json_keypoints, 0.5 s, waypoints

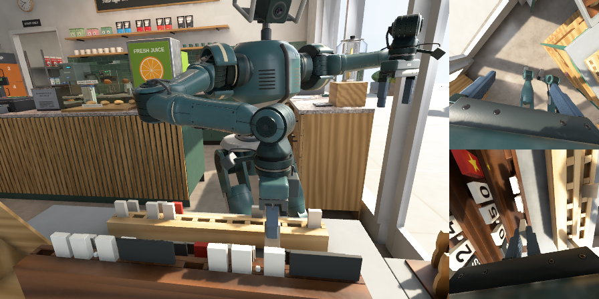R 510 -308 122, 1 0 -100, -83 56 -1, 11. L 373 238 307, 0 0 -100, 0 -100 0, 110. Base. Camera 839 -545 414, -87 38 -30, 42 91 -5
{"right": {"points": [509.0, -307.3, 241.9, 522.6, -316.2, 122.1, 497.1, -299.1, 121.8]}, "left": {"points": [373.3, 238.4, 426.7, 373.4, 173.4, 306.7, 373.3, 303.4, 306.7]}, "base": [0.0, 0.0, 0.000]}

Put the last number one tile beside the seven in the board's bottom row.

{"right": {"points": [509.6, -309.4, 193.5, 518.5, -314.4, 73.5, 501.9, -303.2, 73.5]}, "left": {"points": [373.5, 238.3, 426.6, 373.5, 173.3, 306.6, 373.5, 303.3, 306.6]}, "base": [-0.2, 0.0, 0.000]}
